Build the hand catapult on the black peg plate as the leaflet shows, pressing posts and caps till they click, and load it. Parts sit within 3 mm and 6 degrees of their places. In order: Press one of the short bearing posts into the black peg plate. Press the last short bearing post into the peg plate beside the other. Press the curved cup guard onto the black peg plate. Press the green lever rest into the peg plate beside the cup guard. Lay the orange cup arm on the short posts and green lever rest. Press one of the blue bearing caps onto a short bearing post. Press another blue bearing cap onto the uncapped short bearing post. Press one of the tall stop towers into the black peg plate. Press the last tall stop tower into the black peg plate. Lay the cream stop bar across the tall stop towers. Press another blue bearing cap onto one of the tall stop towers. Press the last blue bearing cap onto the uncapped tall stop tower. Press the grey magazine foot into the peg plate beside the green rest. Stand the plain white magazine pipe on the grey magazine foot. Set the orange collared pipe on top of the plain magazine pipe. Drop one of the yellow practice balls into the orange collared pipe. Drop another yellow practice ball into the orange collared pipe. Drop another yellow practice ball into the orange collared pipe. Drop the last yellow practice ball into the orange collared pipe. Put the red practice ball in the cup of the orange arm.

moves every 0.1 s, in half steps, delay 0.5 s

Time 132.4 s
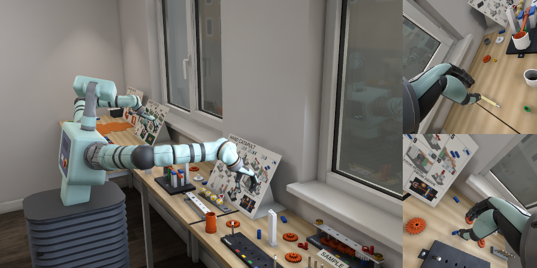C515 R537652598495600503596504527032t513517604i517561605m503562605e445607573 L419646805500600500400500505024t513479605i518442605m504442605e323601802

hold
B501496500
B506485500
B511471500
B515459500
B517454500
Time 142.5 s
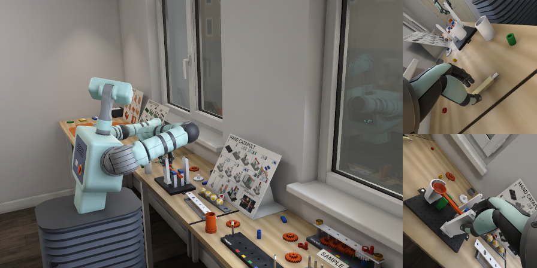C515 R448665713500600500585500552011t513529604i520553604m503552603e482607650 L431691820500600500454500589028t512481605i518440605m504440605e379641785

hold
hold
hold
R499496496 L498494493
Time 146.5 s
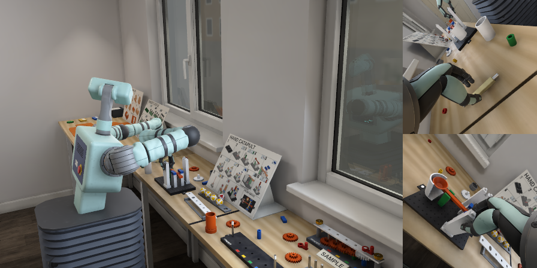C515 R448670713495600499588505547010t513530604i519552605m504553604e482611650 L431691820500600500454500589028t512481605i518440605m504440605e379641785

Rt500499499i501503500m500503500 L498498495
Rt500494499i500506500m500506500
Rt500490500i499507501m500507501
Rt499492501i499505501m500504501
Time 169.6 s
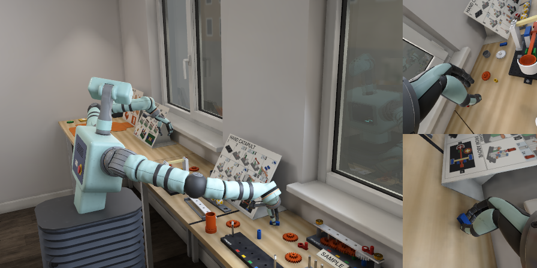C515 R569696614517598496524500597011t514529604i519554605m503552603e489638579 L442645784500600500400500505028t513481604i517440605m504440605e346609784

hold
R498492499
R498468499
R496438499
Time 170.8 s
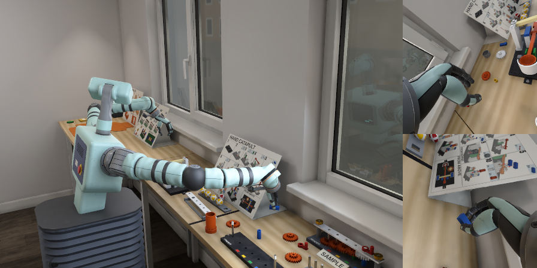C515 R566674616517598495526500597011t514529604i520553604m503552603e486624571 L442645784500600500400500505028t513481604i517440605m504440605e346609784

R415466555499512502500
R416470558501512503500
R418472560501512503500
R420474561499512504500
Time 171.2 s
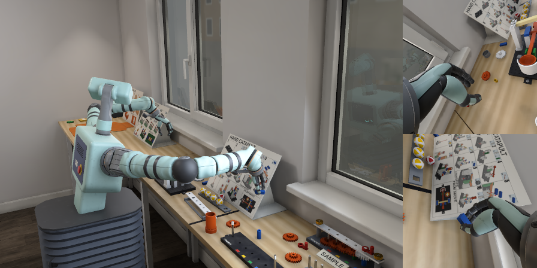C515 R550662625516598493534501594011t514529604i520553604m503552603e479614561 L442645784500600500400500505028t513481604i517440605m504440605e346609784

R421476564499512504500
R422478566499512502500e523492531
R423480571499514502500e531490545
R426480572501514503500
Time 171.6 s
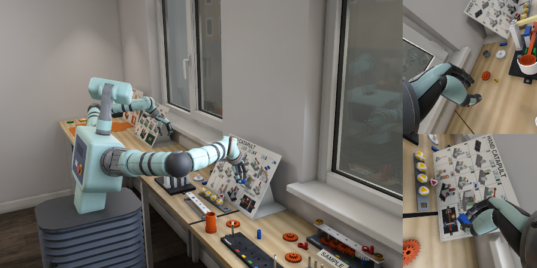C515 R531656638515598491543502590011t514529604i520553604m503552603e476608559 L442645784500600500400500505028t513481604i517440605m504440605e346609784

R430482575501514503500
R431484576499514504500
R435486579499514504500
R438488582499514502500
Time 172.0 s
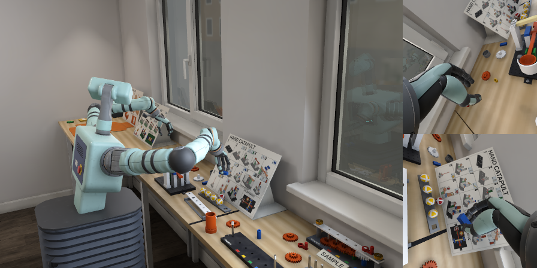C515 R514651652513598488552504585011t514529604i520553604m503552603e480606565 L442645784500600500400500505028t513481604i517440605m504440605e346609784

R440490583499516502500
R443490584501516503500
R446492587501514503500
R450494589499514502500
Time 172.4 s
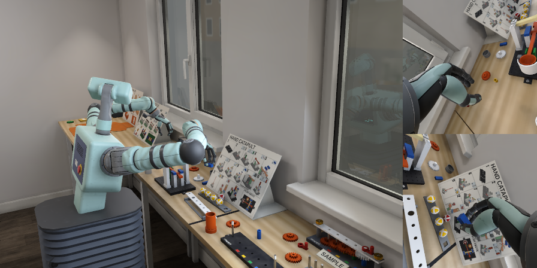C515 R499648670510599486561506579011t514529604i520553604m503552603e489604583 L442645784500600500400500505028t513481604i517440605m504440605e346609784

R454498590500514500500
R458500589502514501500
R465504589501514503500
R470508585502514501500
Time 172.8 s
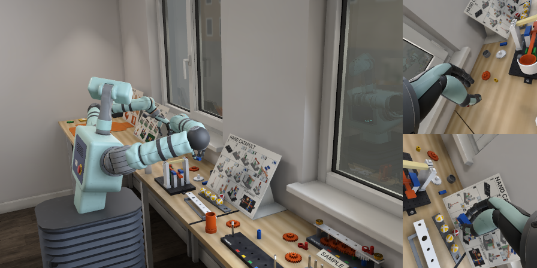C515 R486647689506599484570507571011t514529604i520553604m503552603e492598608 L442646785500600500400500505028t513481604i517440605m504440605e346609784

R475512572502512501500
R482516559502508501500
R489522538504506501500
R495524520504504501500
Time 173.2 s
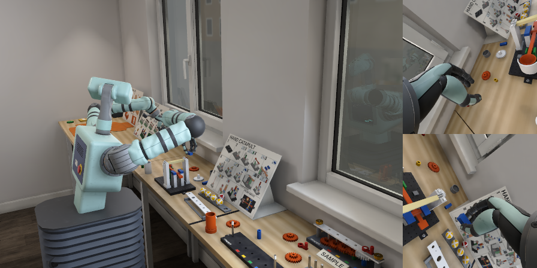C515 R477647710503598482577509563011t514529604i520553604m503552603e486594634 L442646785500600500400500505028t513481604i517440605m504440605e346609784

R500520506
R500514500
R499506497
R499502497
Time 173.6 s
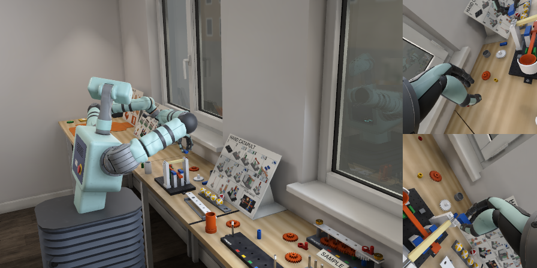C515 R472652724501598482582509557011t514529604i520553604m503552603e479596648 L442646785500600500400500505028t513481604i517440605m504440605e346609784

R499502497
hold
hold
hold
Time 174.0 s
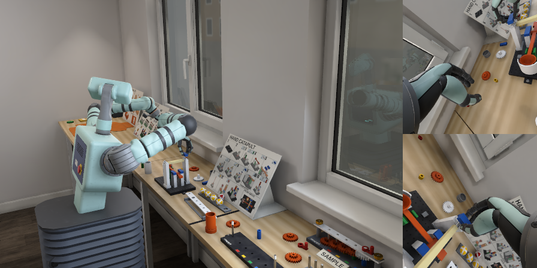C515 R472656725501598483582509556011t514529604i520553604m503552603e479598650 L442645785500600500400500505028t513481604i517440605m504440605e346609784

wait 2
R502498494
hold
R499496496
hold
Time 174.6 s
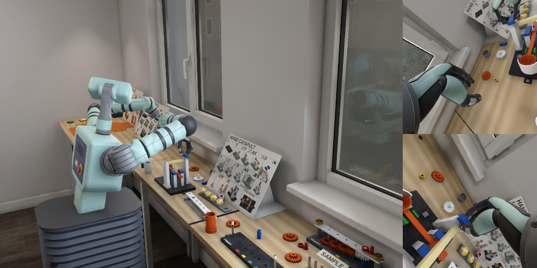C515 R472656725501599483582509557011t514529604i520553604m503552603e479599650 L442646785500600500400500505028t513481604i517440605m504440605e346609784

hold
R497502497501502496500
R497504497502504494500
R499504497503504497500
R501502498
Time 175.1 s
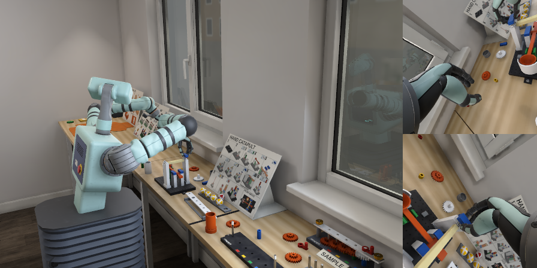C515 R473656725501599483582509557011t514529604i520553604m503552603e480599649 L442646785500600500400500505028t513481604i517440605m504440605e346609784

R501502498
R499500497
R497498497
R496498494
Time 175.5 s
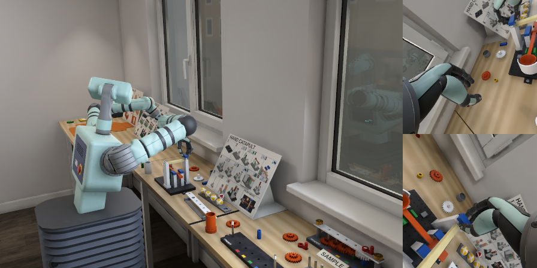C515 R472658725503599484583506555011t514529604i520553604m503552603e479599650 L442646785500600500400500505028t513481604i517440605m504440605e346609784

R499500496
hold
hold
R499498497
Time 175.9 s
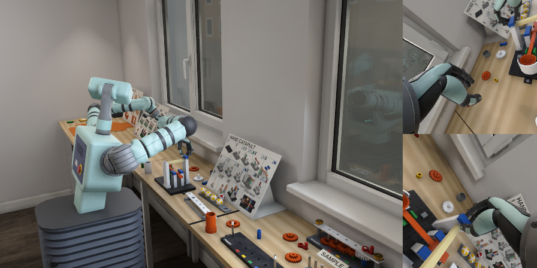C515 R472658725503599484584506555011t514529604i520553604m503552603e479599650 L442646785500600500400500505028t513481604i517440605m504440605e346609784

hold
hold
R499496497t500512496i499494498m500495498
R499494497t500504499i500498500m500498500
Rt500499500i500501500m500501500
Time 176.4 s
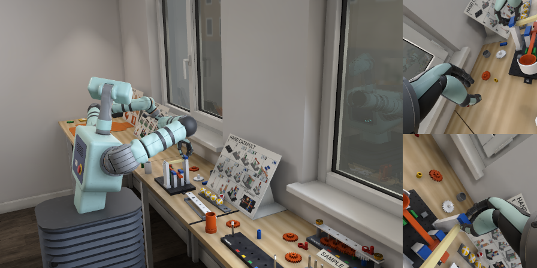C515 R472659725503599484583506555011t514530604i520554604m503553603e479600650 L442646785500600500400500505028t513481604i517440605m504440605e346609784

Rt500499500i500501500
Rt500498500i500502500m500502500
Rt500498500i500502500m500503500
Rt500497500i501504500m500503500
R499494497501500498500t500496500i500503500
R497484497505500491500t500495500i499502501m500502501
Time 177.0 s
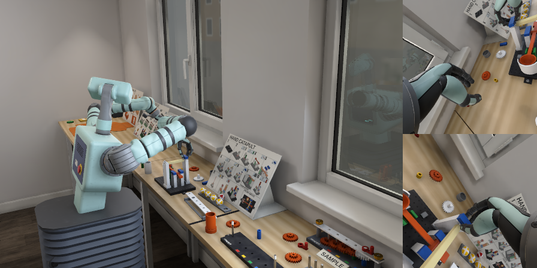C515 R472659725503599484583506555013t514528604i520555605m503553604e479599650 L442646785500600500400500505028t513481604i517440605m504440605e346609784

R499476497510500484500t499495500i498500500
R513480505510500482500i498500500
R527492514510500482500i499500500m501501501
R519502511508500490500
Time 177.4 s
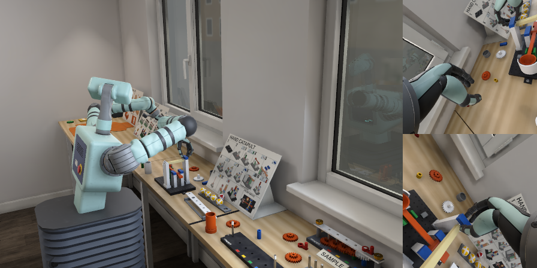C515 R472658725503599484584506555019t514525604i520558604m503556603e479599650 L442646785500600500400500505028t513481604i517440605m504440605e346609784

R506508502
R501508498
R499510496
R499512496
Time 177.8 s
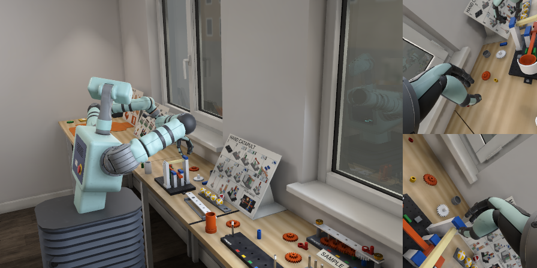C515 R475655726514599491583493555025t513521604i518559605m503558604e479597650 L442645784500600500400500505028t513481604i517440605m504440605e346609784

R501508498t501498501
R503496499
R501484496
R499484496t501498501
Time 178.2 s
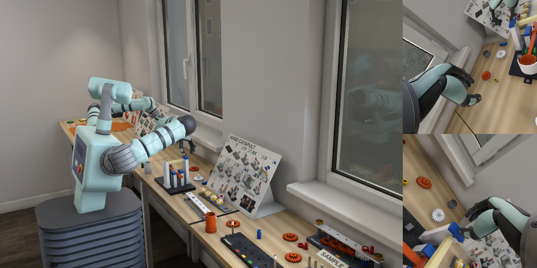C515 R477656728517598493583490554026t512521604i518559605m504559605e479598650 L442645784500600500400500505028t513481604i517440605m504440605e346609784

Rt501500500
Rt500501500
hold
R501494498500498500500t499499499i499502500m500502500
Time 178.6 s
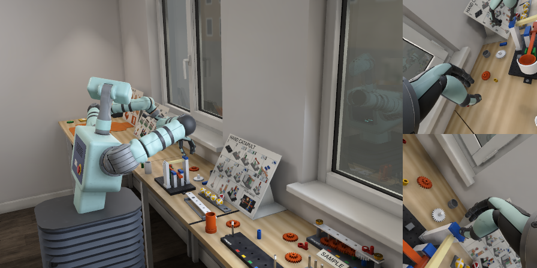C515 R477656728516598493583490554027t513520605i518559605m504559605e479598650 L442646785500600500400500505028t513481604i517440605m504440605e347609784

R503484499500490500500
R505474498503482499500t500498500
R510480497503474499500t500499500
R512494496502468501500
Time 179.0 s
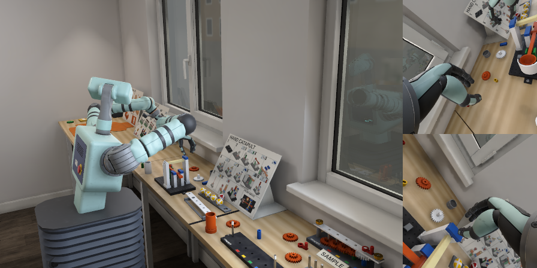C515 R477654728517598493583490554027t513519605i518559605m504559605e479597650 L442645784500600500400500505028t513481604i517440605m504440605e346609784

R513502498502466501500
R513506498503464499500
R513508498503464499500
R513508498504464501500
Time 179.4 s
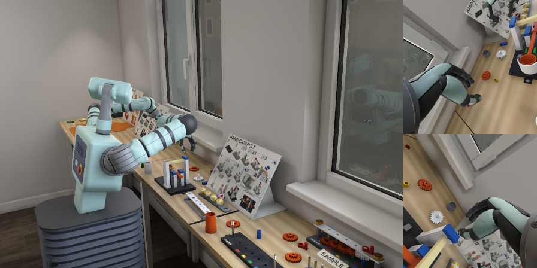C515 R478651728518598496577489562030t513518604i517561605m504561605e482598646 L442646785500600500400500505028t513481604i517440605m504440605e346609784

R513510498503464503500
R511514498502464501500
R513514498502464501500
R513514498504464501500
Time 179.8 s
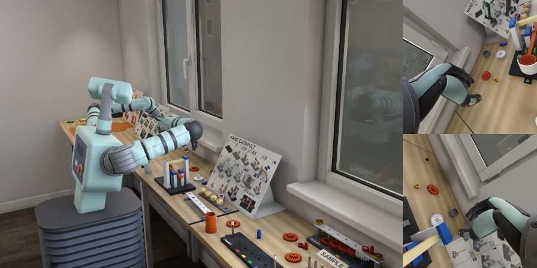C515 R481652728519598502558488581030t513518604i517561605m504561605e488605638 L442646785500600500400500505028t513481604i517440605m504440605e346609784

R513516498504464501500
R513518498502464501500
R514520496502466501500
R516522497501466503500
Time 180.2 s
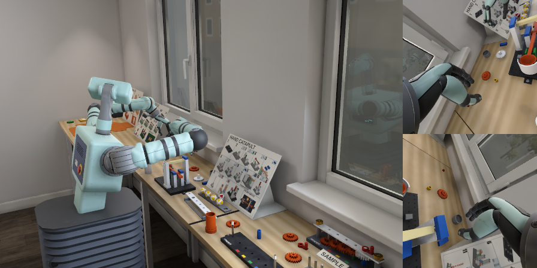C515 R484656729516598508533487594030t513518604i517561605m504561605e491613631 L442645785500600500400500505028t513481604i517440605m504440605e346609784

R515524499501464503500
R513528498502464501500
R513532498504464501500
R513536500504464501500
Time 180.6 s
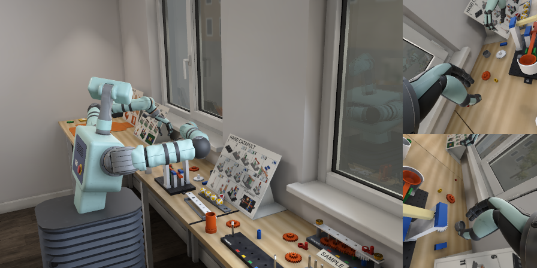C515 R487660729513598513506486599030t513518604i517561605m504561605e493619627 L442645785500600500400500505028t513481604i517440605m504440605e346609784

R513542500502464501500
R513552498502464501500
R511562499502470501500
R507566498500478500500
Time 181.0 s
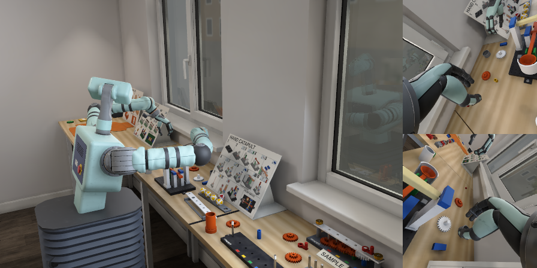C515 R490666730507598517480485597030t513518604i517561605m504561605e493628627 L442645785500600500400500505028t513481604i517440605m504440605e346609784

R503554497500488500500
R501538496
R499520497
hold
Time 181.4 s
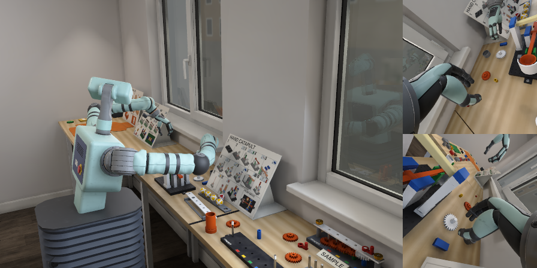C515 R493678730500598520455483587030t513518604i517561605m504561605e490640632 L442646785500600500400500505028t513481604i517440605m504440605e346609784

hold
hold
hold
R501498498
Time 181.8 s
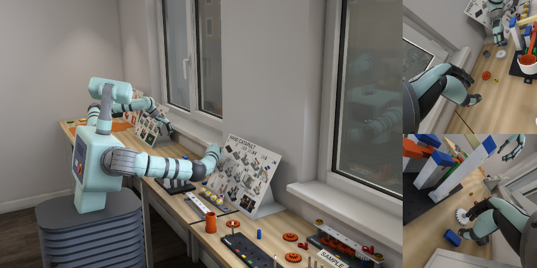C515 R494689730498598520448482583030t513518604i517561605m504561605e487646634 L442646785500600500400500505028t513481604i517440605m504440605e346608784

R499508497
R497518497
R499516497
R499508497
R490504492
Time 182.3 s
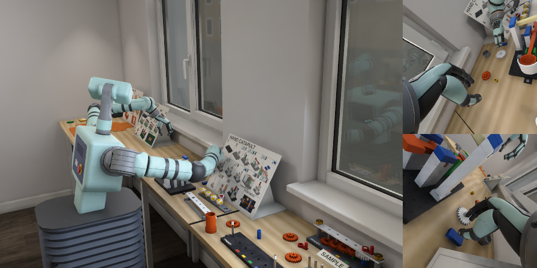C515 R494690731498598519448482584030t513518604i517561605m504561605e487646635 L442646785500600500400500505028t513481604i517440605m504440605e346609784

R481504487
R480504485
R478502484t503498501
R476502483t505497501e506500483
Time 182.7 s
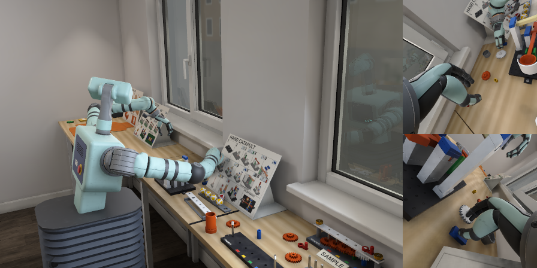C515 R494693730498598520448482584030t512518604i517561605m504561605e486648635 L442645784500600500400500505028t513481604i517440605m504440605e346609784

R478500484
R487494489t506496501
R496490492497498501500t505496501
R512486489485498499500t503497501
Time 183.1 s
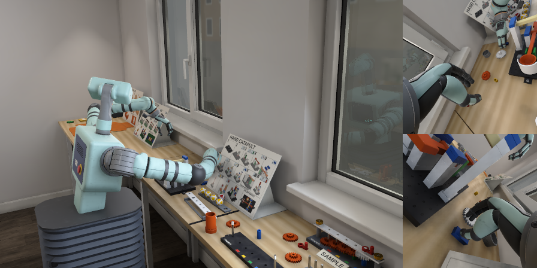C515 R490693728499598520448483584028t510520604i517561605m504561605e487649631 L442646785500600500400500505028t513481604i517440605m504440605e346609784

R522486484473500497500t499500500
R518488485475500498500t497501500
R512490489482500498500
R506490496490500499500t498501500
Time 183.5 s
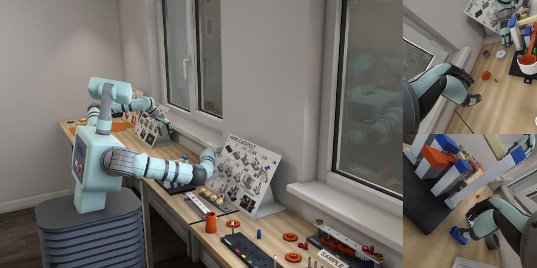C515 R488692726499598519448483584031t515517605i517561605m504561605e489647629 L442646785500600500400500505028t513481604i517440605m504440605e346609784

hold
hold
hold
R498514495500498500500
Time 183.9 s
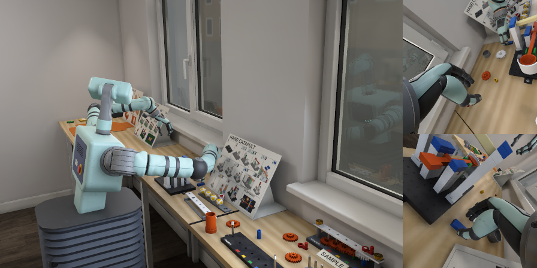C515 R492691723500600501447499585031t513517605i517561605m504561605e489640634 L442646785500600500400500505028t513481604i517440605m504440605e346609784

R496528494500496500500
R496526494500496500500
R497516497
R499506497
hold
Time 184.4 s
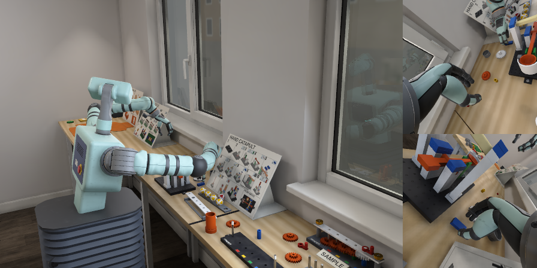C515 R492691723500600500447500585031t513517605i517561605m504561605e489641634 L442645785500600500400500505028t513481604i517440605m504440605e346608784

hold
Rt501508500i501496501m500495501
Rt501510500i502494500m500493499
Rt502515497i501491498m500492497
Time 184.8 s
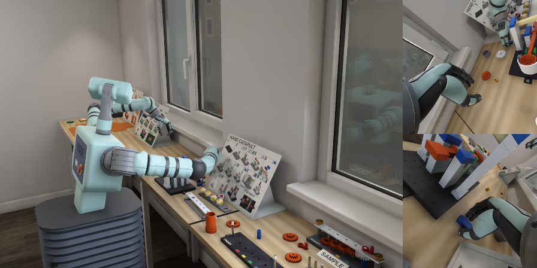C515 R492696723500600500445500584031t513518605i517561605m504561605e488643635 L442646785500600500400500505028t513481604i517440605m504440605e346609784

Rt502515496i500491498m500492497
Rt502515496i499492498m500492497
Rt501514495i500492497m500492496
Rt500514495i500492497
Rt499515494
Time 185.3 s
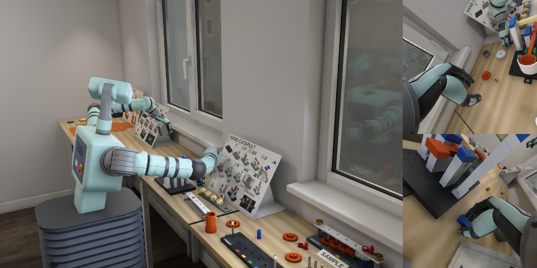C515 R492696723500600500445500584020t513524605i519557606m504556605e488644635 L442646785500600500400500505028t513481604i517440605m504440605e346609784

Rm500494498
hold
Rt500516494
hold
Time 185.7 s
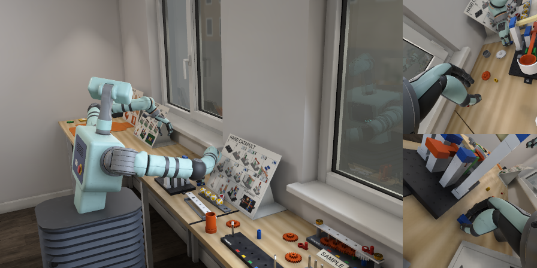C515 R492696723500600500445500584011t515529604i519554604m503552603e488643635 L442645785500600500400500505028t513481604i517440605m504440605e346609784

R499492497
R499468497
R499440497500504500500
R499416502500512500500
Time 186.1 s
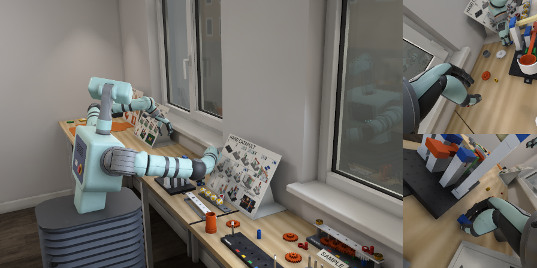C515 R492696723500600500445500584011t514529604i519553604m503552603e488644635 L442645785500600500400500505028t513481604i517440605m504440605e346609784

R501404504499518502500e514440496
R501410504499526502500
R498420506497532501500
R496432505497534501500
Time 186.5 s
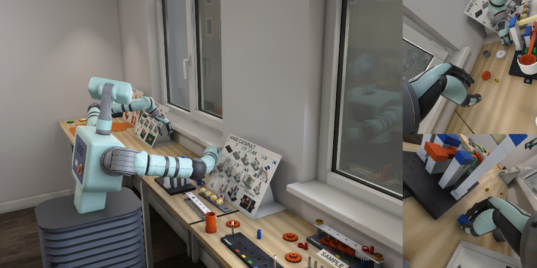C515 R492692723500600500446500584011t514529604i519553604m503552603e489640634 L442646785500600500400500505028t513481604i517440605m504440605e346608784

R492444504499536502500
R487454500499536502500
R485458499499534502500
R482462498499534502500
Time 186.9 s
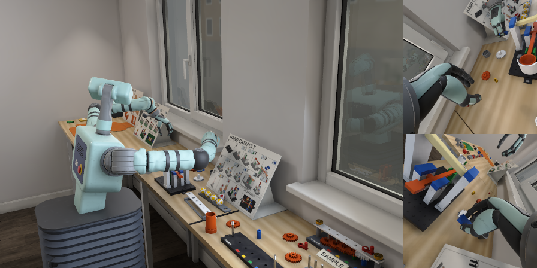C515 R492673724500600499460501592011t514529604i519553604m503552603e492627632 L442646785500600500400500505028t513481604i517440605m504440605e346609784

R476466496499534502500
R475468493499534502500
R471472492499534502500
R465474490499536502500
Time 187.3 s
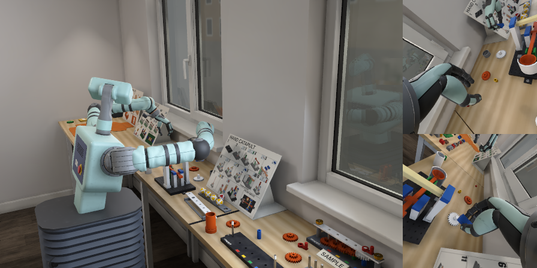C515 R490661725498600498487502599011t514529604i519553604m503552603e492616630 L442646785500600500400500505028t513481604i517440605m504440605e346609784

R463476489499536502500e485450506
R460478486499534502500e482448511
R455482484499534504500
R451484483499536504500
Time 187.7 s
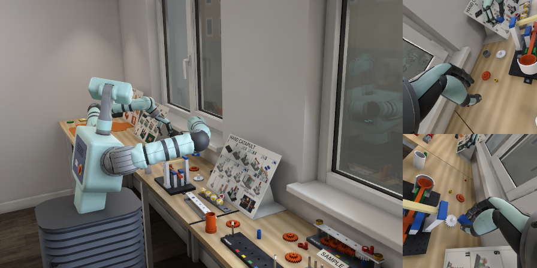C515 R485655725496600498514502599011t514529604i519553604m503552603e491606629 L442646785500600500400500505028t513481604i517440605m504440605e346609784

R449486482499536502500
R446490479499534502500
R442492478499534502500
R436496476499536502500
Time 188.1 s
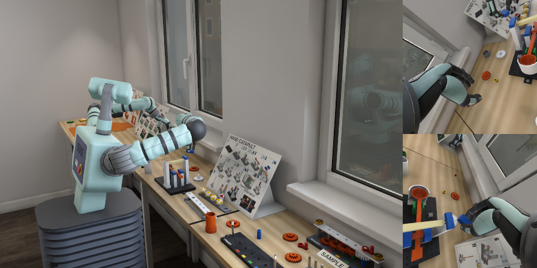C515 R477650723495600499540503592011t514529604i519553604m503552603e488594630 L442646785500600500400500505028t513481604i517440605m504440605e346609784

R435502475499534502500
R441510475499530502500
R450516479499526502500
R467524484501516503500
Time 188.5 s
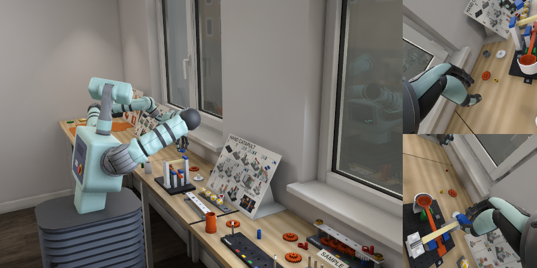C515 R465648719493600501563504578011t514529604i519553604m503552603e481584634 L442646785500600500400500505028t513481604i517440605m504440605e346609784

R484528490500508500500
R493522495
R497512497
R499504497
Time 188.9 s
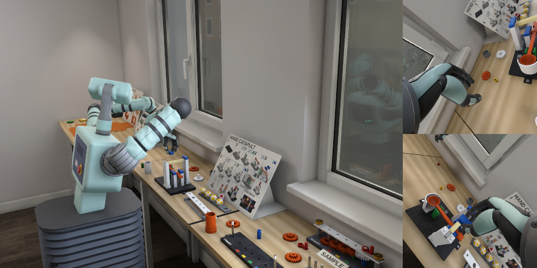C515 R452650714492600502580505560011t514529604i519553604m503552603e471575641 L442645785500600500400500505028t513481604i517440605m504440605e346609784

R499500497
hold
hold
R499502497497502497500
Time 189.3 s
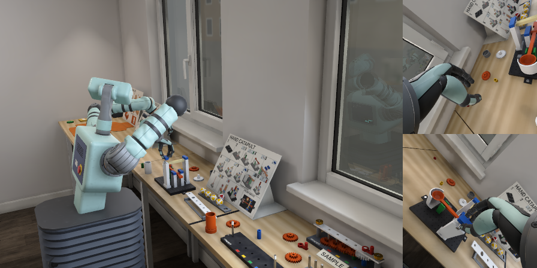C515 R448656713492600503583505555011t514529604i519553604m503552603e470576644 L442646785500600500400500505028t513481604i517440605m504440605e346609784

R498506499496504494500
R498504499498502495500
R499504497
R499502497
